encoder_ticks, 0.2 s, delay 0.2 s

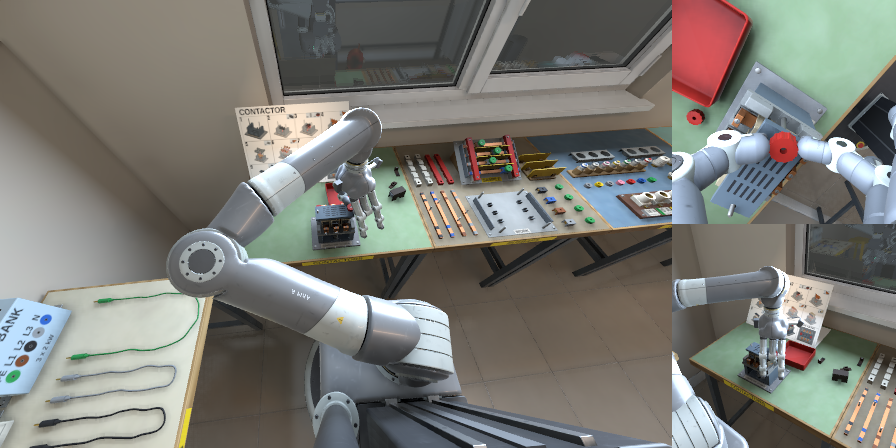R joints -77 73 -108 123 26 117 57, 457 75 130, -1 0 -100, -83 -56 0, 24, tips 0 -25 157, 30 104 172, 0 22 160, -30 95 176. Torso joints 645. Base. Head -3 56. Camera 11 152 702, 56 -3 -83, -6 -100 0
1171,2875,820,3446,2346,3382,2700,24,0,-25,157,30,104,172,0,22,160,-30,95,176,645,0,0,2048,2009,2683

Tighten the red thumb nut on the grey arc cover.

1122,2721,885,3446,2357,3179,2290,25,0,-25,157,30,111,168,0,22,160,-30,105,171,645,0,0,2048,2009,2683
